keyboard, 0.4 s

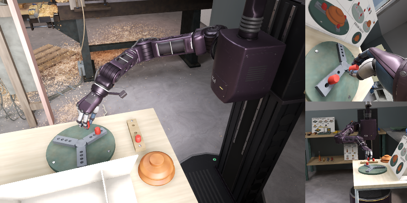R -234 568 635, -27 96 -7, -48 -20 -86, 14, tips 14 26 104, 20 52 105, 5 54 105, -8 36 47, -18 35 43. Base. Camera 1389, 1 59 81, 100 -1 0

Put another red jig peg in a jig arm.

> a77 f10 s14 x14 thumb -1 0 1
